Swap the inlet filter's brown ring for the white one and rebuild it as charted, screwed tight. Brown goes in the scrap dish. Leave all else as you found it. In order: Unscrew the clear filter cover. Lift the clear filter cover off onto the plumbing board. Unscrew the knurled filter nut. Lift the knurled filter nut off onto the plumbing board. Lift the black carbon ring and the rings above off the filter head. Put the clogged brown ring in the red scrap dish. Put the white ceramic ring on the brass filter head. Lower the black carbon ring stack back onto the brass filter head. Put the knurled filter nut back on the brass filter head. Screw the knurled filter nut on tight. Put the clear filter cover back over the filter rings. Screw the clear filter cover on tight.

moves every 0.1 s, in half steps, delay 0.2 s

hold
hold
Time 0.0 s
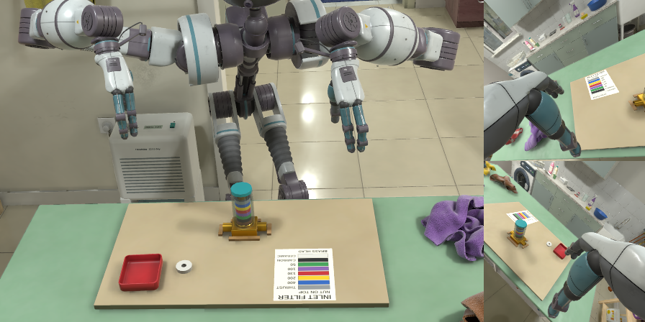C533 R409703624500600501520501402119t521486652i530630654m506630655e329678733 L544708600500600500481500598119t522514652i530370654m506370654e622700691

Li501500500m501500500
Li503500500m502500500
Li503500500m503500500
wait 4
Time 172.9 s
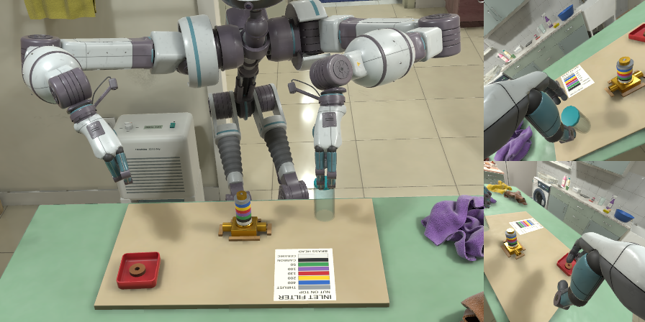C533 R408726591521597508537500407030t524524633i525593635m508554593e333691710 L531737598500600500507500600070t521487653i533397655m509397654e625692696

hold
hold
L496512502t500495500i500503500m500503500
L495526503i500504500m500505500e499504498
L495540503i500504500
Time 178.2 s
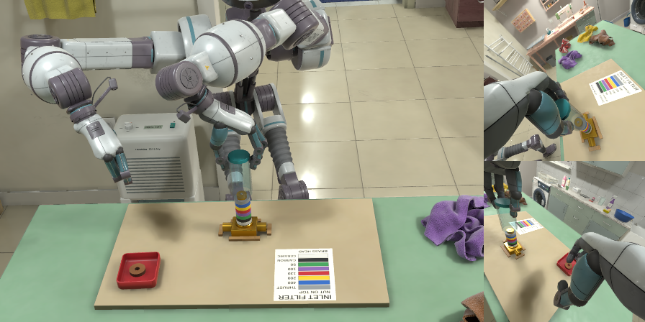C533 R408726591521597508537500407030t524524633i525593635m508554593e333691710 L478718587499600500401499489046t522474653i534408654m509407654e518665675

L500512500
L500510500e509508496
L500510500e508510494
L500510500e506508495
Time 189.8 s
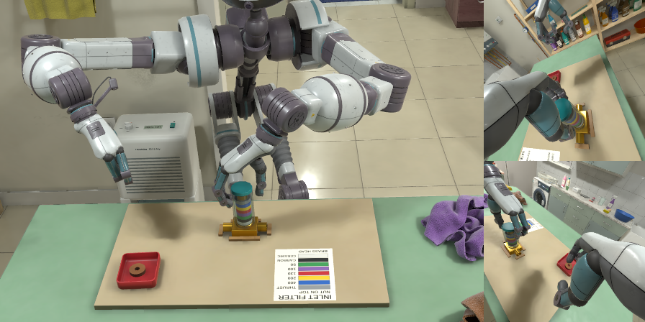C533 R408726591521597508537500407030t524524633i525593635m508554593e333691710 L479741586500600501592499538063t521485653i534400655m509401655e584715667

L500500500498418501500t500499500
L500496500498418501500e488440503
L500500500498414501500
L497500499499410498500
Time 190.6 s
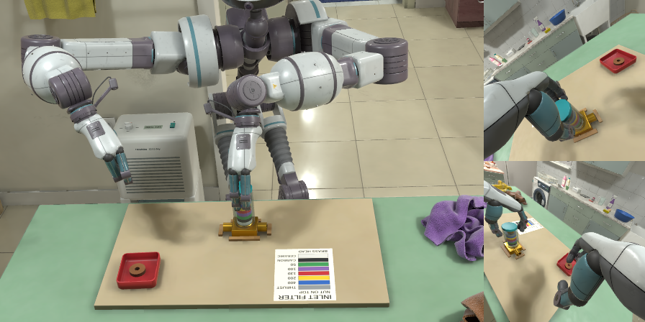C533 R408726591521597508537500407030t524524633i525593635m508554593e333691710 L478741586499600501495499600062t521483653i533400655m509401655e580695668

L498500501500394496500e377468487
L498502501501394497500e377462496
L498498501500396496500e376476499
L498498501503398496500t500498500i500502500m500502500e376486503
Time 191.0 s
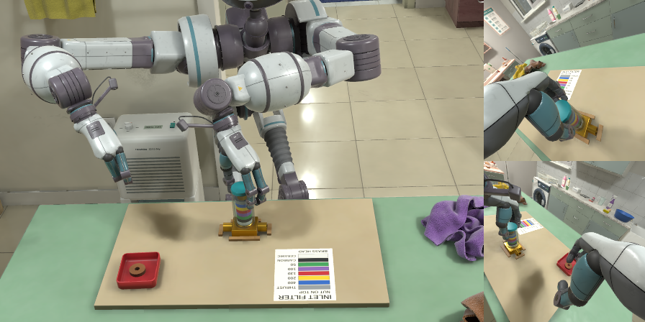C533 R408726591521597508537500407030t524524633i525593635m508554593e333691710 L478741586498600500429498570062t521483653i533400655m509401655e559689664

L498502501503404496500t500495500i500505500m500505500e374472515
L498500501503412496500m500505500e371456527
L499498503501424497500t500495500i500505500m500505500e377460529
L498494501499436498500t500496500i500505500m500505500e391480527
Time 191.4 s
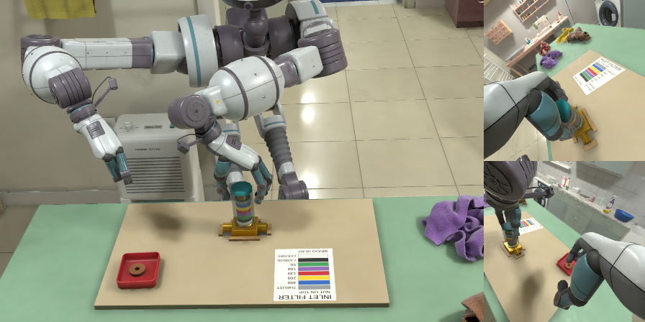C533 R408726591521597508537500407030t524524633i525593635m508554593e333691710 L478742586499600500400499505058t521482654i533403655m509403655e535684665

L500492500499458498500t500501500i500505500m500505500e422492521
L500496500500482500500i500505500m500500499
Lt500496499i500501500m500502499
L500500500t501488498i500504499m500505498
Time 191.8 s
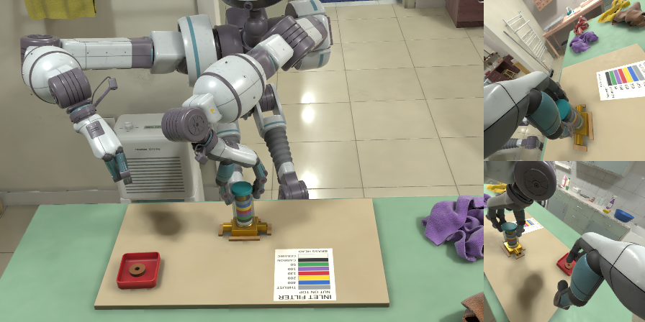C533 R408726591521597508537500407030t524524633i525593635m508554593e333691710 L478741587500600500408500460049t521478654i533409655m509408655e514679670

Lt501482497i500507498m499509498
L500502500502514499500t502475495i499511498m499512497
L500500500500534500500t502475495i499511498m499513497e537476498
L501502502500560500500t502474494i499512497m500513496e578472492
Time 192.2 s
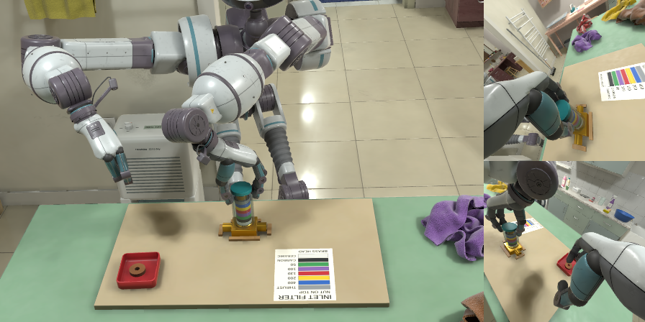C533 R408726591521597508537500407030t524524633i525593635m508554593e333691710 L478741586499600500409499459046t521477653i534411654m509409654e513679671

L503502501500584500500e618482487
L502502499501600502500t501474494m500513496e636502480
L500502500499604503500e650534476
L500500500499604503500e647552479
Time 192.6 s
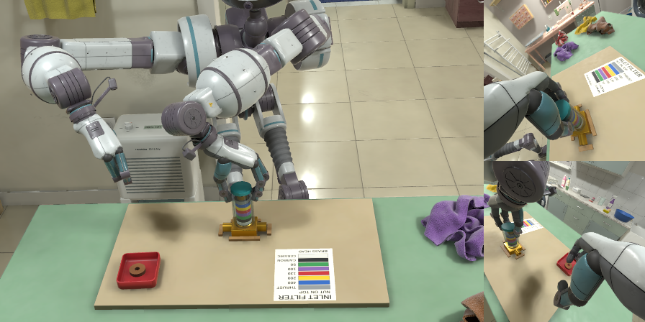C533 R408726591521597508537500407030t524524633i525593635m508554593e333691710 L478741587500600501400500497045t522476653i534411654m509410654e526674669

L502500499499604503500
L502500499499604503500
L503500501499604503500e618508515
L503502501499604503500e613512520
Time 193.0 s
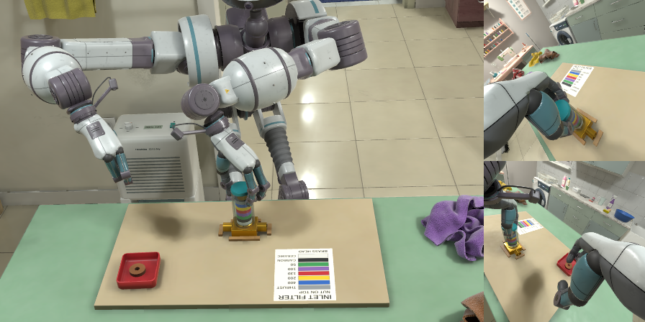C533 R408726591521597508537500407030t524524633i525593635m508554593e333691710 L478741586500600501424500565045t522476653i534412654m509410654e555681666

L503502501501604502500
L504502498501602502500
L504502498502596504500e581554513
L504502498500590504500
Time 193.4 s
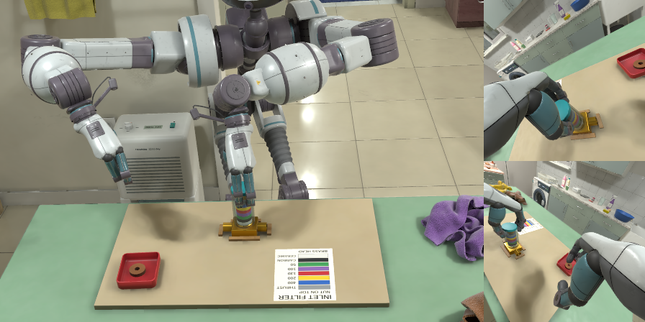C533 R408726591521597508537500407030t524524633i525593635m508554593e333691710 L478741587501600500488500599045t522476653i534411654m509410654e576684670

L504502498502586504500e541556503
L504502498502582504500
L503502496502580504500
L503502496501580502500
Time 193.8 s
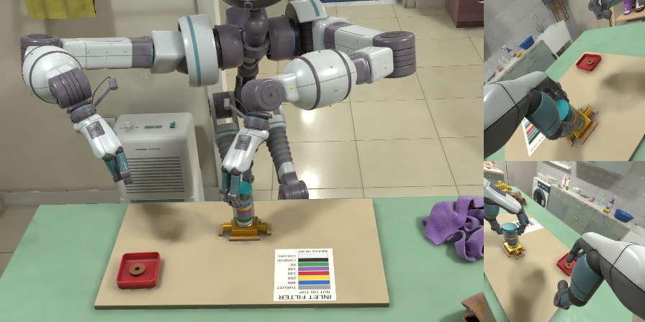C533 R408726591521597508537500407030t524524633i525593635m508554593e333690710 L478741587501600500551500586045t522476653i534411654m509410654e588694671

L501502497503582501500t500481497i498508499m500509498e462586476
L501502497503586501500t500495500i500502500m500503500
L501504497503588501500t500501500i501500500m500500499
L501502497503580501500i500500499m500499500
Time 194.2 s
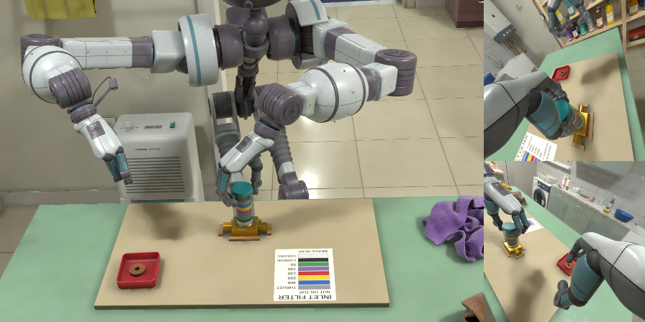C533 R408726591521597508537500407030t524524633i525593635m508554593e333690710 L478741587500600499590500544045t522476653i534411654m509410654e587708668

L500504500503562501500t499501500i500500499
L500502500502522499500i499500500m500499500
L500502500502478499500t499503499i500498500m500497499
L503500501501442497500t499506500i499492501m500493500e553510515
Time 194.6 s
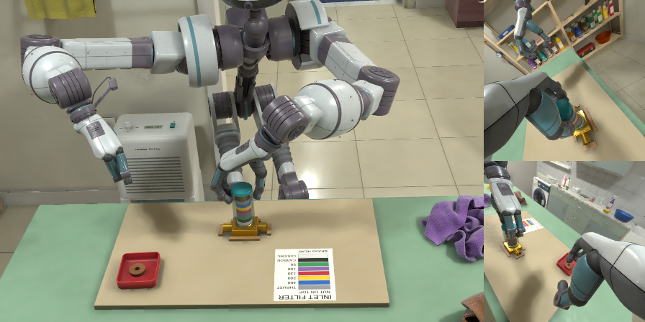C533 R408726591521597508537500407030t524524633i525593635m508554593e333690710 L478741586499600499600501491050t523478653i535409654m509408654e573716663

L503502501502420499500
L501500502500412500500t499502500e571482524
L498500501498414501500i500499500
L496498502498416501500
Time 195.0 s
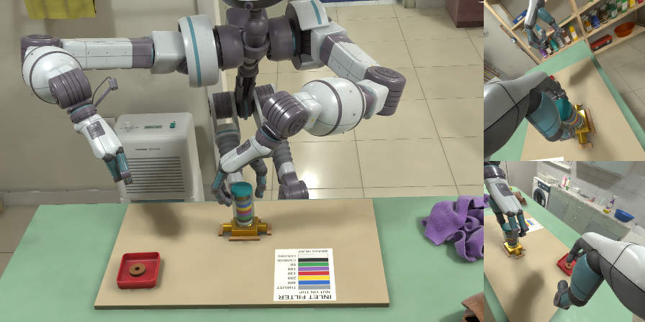C533 R408726591521597508537500407030t524524633i525593635m508554593e333691710 L479742586500600501597499523061t522484653i534402655m509402654e580717666

L498500501498418501500e525436515
L500500500498418501500
L500500500498416501500e491438504
L498502501500414500500
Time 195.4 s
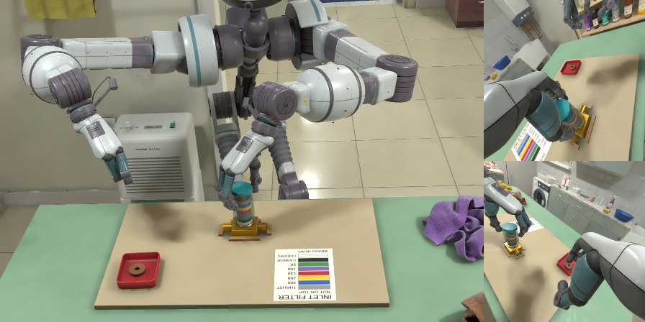C533 R408726591521597508537500407030t524524633i525593635m508554593e333690710 L478742586500600501567499574062t521483653i534401655m509401654e589708669

L497500499499410498500e452450492
L497500499499404498500
L498498501499398498500e412460482
L498500501499396498500
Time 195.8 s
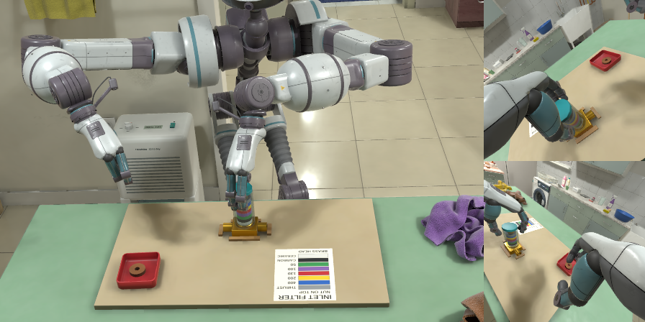C533 R408726591521597508537500407030t524524633i525593635m508554593e333691710 L478742586499600501512499599062t521483653i534401655m509401654e584697669

L499498498500394496500e388476482
L498504501502394495500e377470487
L498500501502396495500e372458496
L498498501500396496500
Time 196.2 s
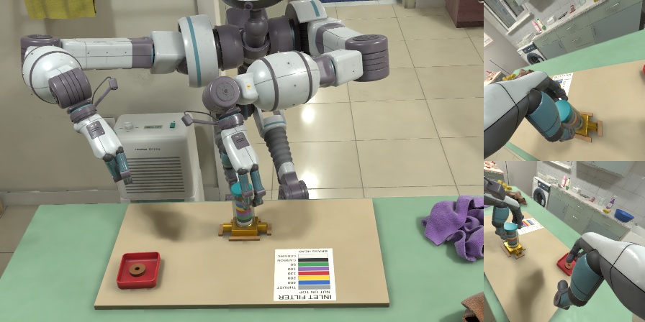C533 R408726591521597508537500407030t524524633i525593635m508554593e333691710 L478741586498600500443499582062t521483653i534401655m509401654e565691665

L498498501501396497500t500497500i500502500m500502500e372488501
L498506501503404496500t500495500i500505500m500505500e373468516
L498500501503412496500t500495500i500505500m500505500e372450529
L499498503501424497500t500496500i500505500m500505500e381464529
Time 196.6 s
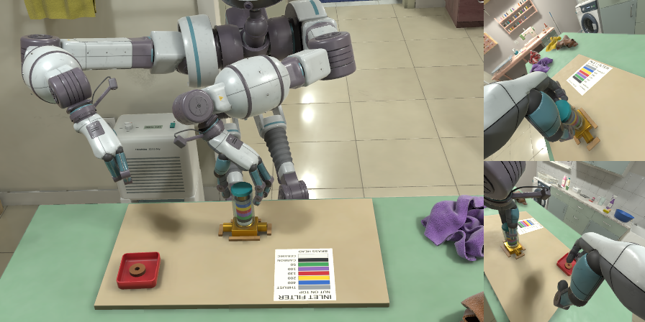C533 R408726591521597508537500407030t524524633i525593635m508554593e333691710 L478742586498600500402498522061t521483653i534401655m509402654e541687664

L499494503499436498500t500496500i500506500m500505500e393480526
L500494500500458500500t500501500i500506500m500505500e424494518
L499496498500482500500i500506500m500499500
Lt501494499i499503499m500503499
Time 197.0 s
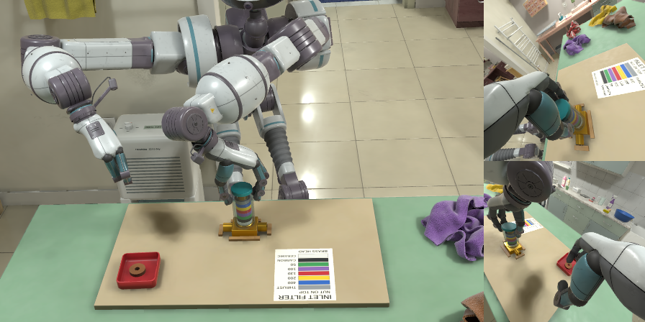C533 R407726591521597508537500407030t524524633i525593635m508554593e333691710 L478742587500600500406500466050t521478653i534408655m509408655e518679669

Lt502483498i499506498m500507498
Lt502474495i499511497m499512496
L500500500500514500500t502474495i499512498
L501500502500534500500t502474494i498514497m500513496e538474500
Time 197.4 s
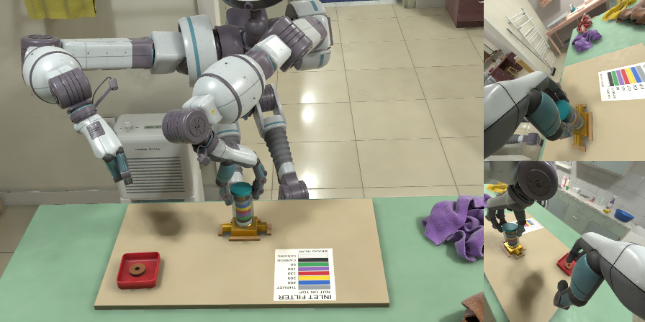C533 R408726591521597508537500407030t524524633i525593635m508554593e333691710 L478742586499600500409499459047t521478653i534411654m509410654e513679670

L501500502500560500500e574472492
L503502501500584500500e611484483
L502500499501600502500e638504479
L501500502501606502500e648534477
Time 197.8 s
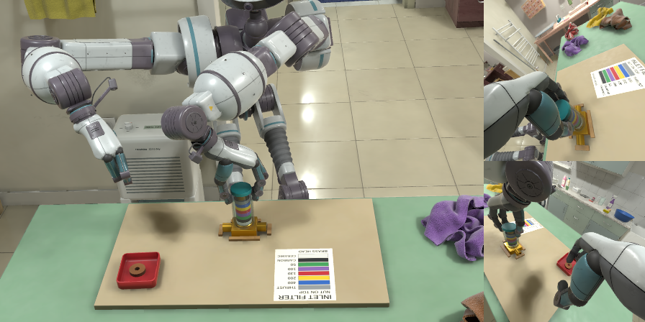C533 R407726591521597508537500407030t524524633i525593635m508554593e333691710 L478742586500600500402500480045t522476653i534412654m509410654e520675670

L502500499499604503500e646548482
L502500499499604503500
L502500499499604503500
L503500501499604503500
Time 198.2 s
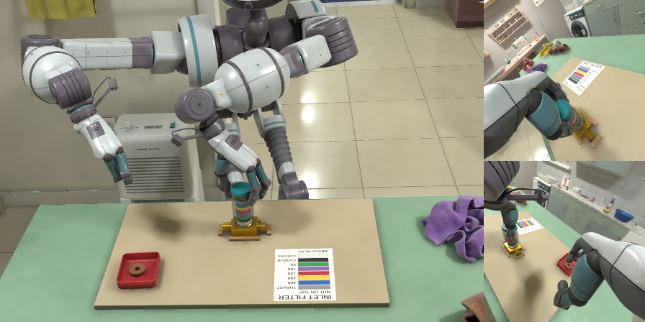C533 R408726591521597508537500407030t524524633i525593635m508554593e333691710 L478742586500600501414500550045t522477653i534412654m509410654e548680666

L503500501499604503500e614520517
L503500501501606502500
L503500501501602502500t500474494i499513497e597540518
L504500498500596504500
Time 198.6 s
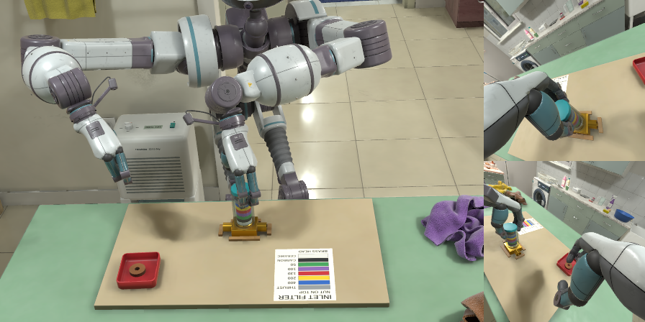C533 R408726591521597508537500407030t524524633i525593635m508554593e333691710 L478742587501600501470500595045t522477653i534412654m509411654e572683669

L504500498500592504500e561554507
L504500498502586504500
L504500498501582502500
L504500498501580502500
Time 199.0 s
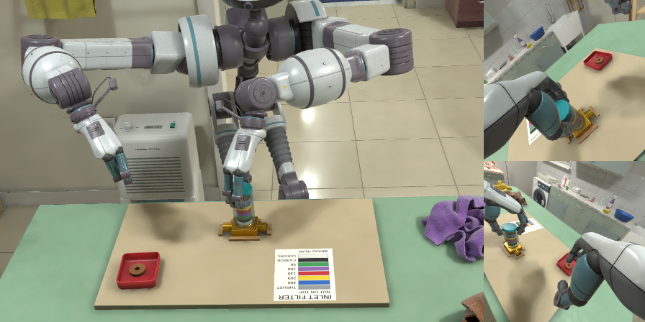C533 R408726591521597508537500407030t524524633i525593635m508554593e333691710 L478742587501600500538500592045t521477653i534412654m509410654e587692671

L503500496501580502500
L501500497501582502500t500481497i499509498m499509498e465584477
L501500497503586501500t500495499i500503499m500503499e441584473
L501502497503590501500t499500500i500499500m500499500
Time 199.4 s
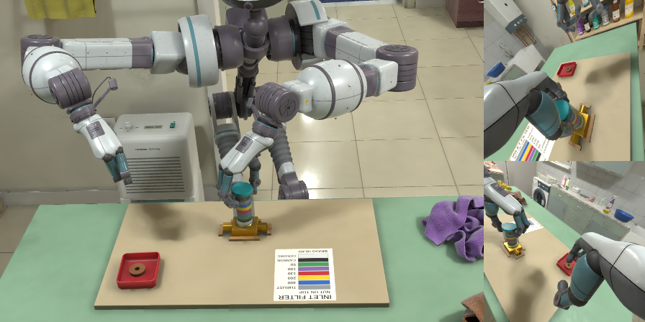C533 R408726591521597508537500407030t524524633i525593635m508554593e333691710 L478742587500600499582500557045t522477653i534412654m509411654e589704670

L502500499503580501500t497501500
L501500502502564499500i500501500m501499500
L501500502502520499500t499501500i500501500m500499500
L500500500502474499500t500503500i500499500m500496500
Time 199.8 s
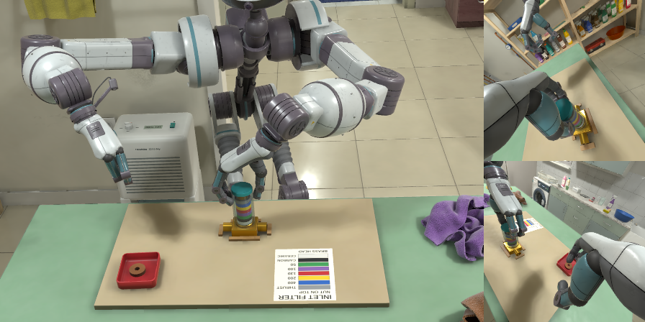C533 R408726591521597508537500407030t524524633i525593635m508554593e333691710 L478742586499600500600501501049t522478653i535408655m509409654e576717664

L504502500501440497500t500506500i500492500m500492500
L503500501499422498500t500505500i499491500
L500498500498414501500t500502500
L498498501499412503500i499498500
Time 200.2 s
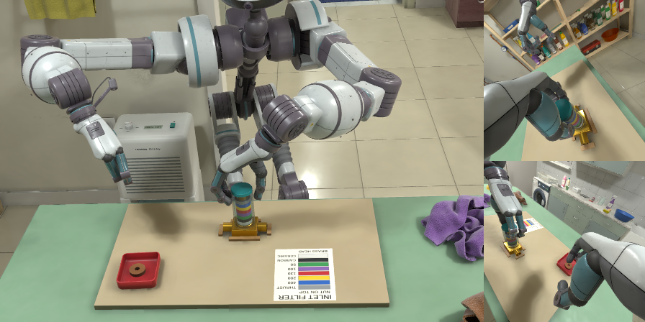C533 R408726591521597508537500407030t524524633i525593635m508554593e333691710 L478742586500600501600500509056t521482653i535406655m509405654e577717665

L498500501498414501500i500501500
L498500501498414501500i500501500e517488508
L498500501498412501500e497500499
L498500501498408501500
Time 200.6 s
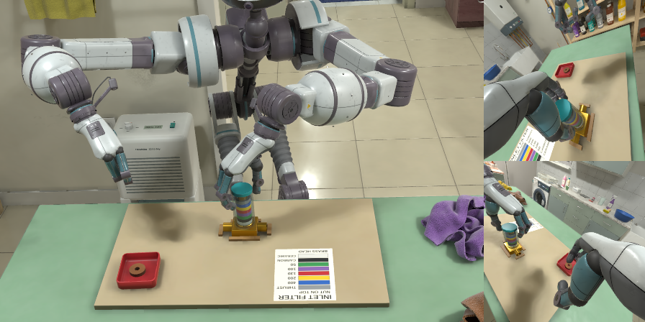C533 R408726591521597508537500407030t524524633i525593635m508554593e333691710 L479742586500600501576499565063t521484653i534400655m509401654e588712669

L497498499497402499500
L496498500497398499500t500499500i500501500m500501500
L496498502499394498500t500495500i500505500m500504500e419464478
L498498501499390498500m500505500e403464477
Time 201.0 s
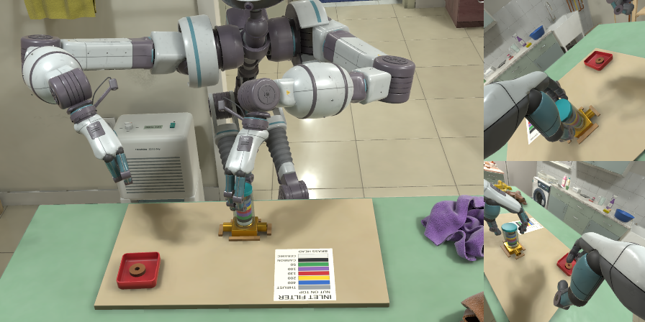C533 R408726591521597508537500407030t524524633i525593635m508554593e333691710 L479742586499600501522499598062t521484653i534401655m509401654e585709668

L497498499498404496500t500495500i500505500m500505500e406452484
L497500499500426496500t500496500i500505500m500505500e422438495
L500496500498456496500t500501500i500506500m500505500
Li500506500m500505500e476476500
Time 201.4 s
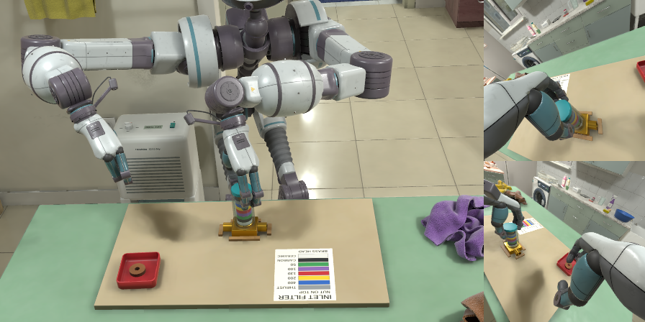C533 R408726591521597509537500407030t524524633i525593635m508554593e333691710 L478742587498600501451499587053t521480653i534406655m509406654e568702663

Li500506500m499500500
Lt501491499i499503499m500503499
Lt501481497i499507498m500507498
L498500501500518500500t502472495i499511497m500511497
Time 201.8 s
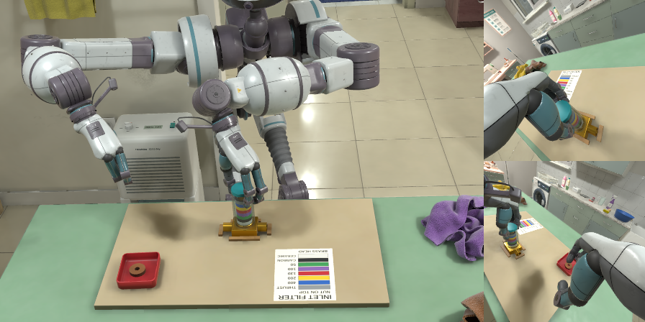C533 R408726591521597508537500407030t524524633i525593635m508554593e333691710 L479741586499600500435500576050t521481653i534412655m509410655e562696663

L500500500500542500500i499512497e546498509
L502500499501572502500t501474495i498514497m499513497
L500500500501596502500e593520518
L500500500500500500500t492474494i499515497m501510497e503500501
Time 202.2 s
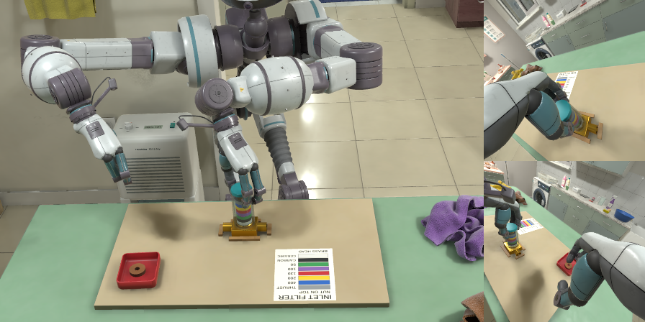C533 R407726591521597508537500407030t524524633i525593635m508554593e333691710 L478741587500600500446500584045t524477653i534411655m509411654e566696664

Lt488475494
L494504501
Lt495476494m500514495
hold
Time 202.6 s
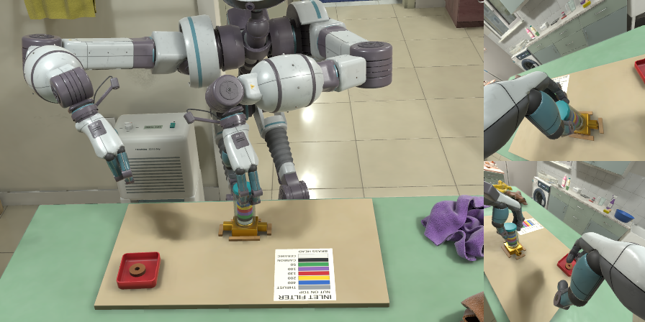C533 R408726591521597508537500407030t524524633i525593635m508554593e333691710 L478741587500600500458500591044t524476653i534413654m509410655e569696665

hold
L503502501500508500500
L501504502500520500500
L503504501500528500500
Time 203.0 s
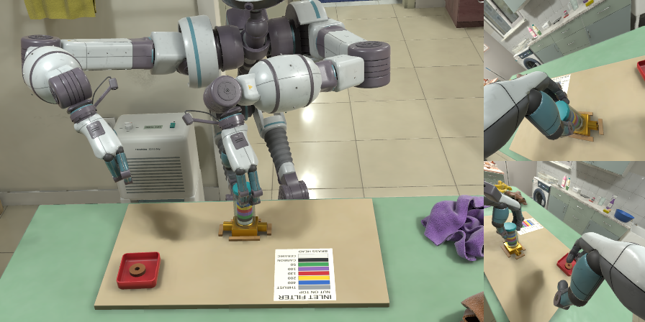C533 R408726591521597508537500407030t524524633i525593635m508554593e333691710 L478741587500600500457500590044t523476653i534414654m509410654e569696665

L505502502500530500500t493475494i499511497
L501500502500496500500
L500500500t487475494i499513497m501512497
hold
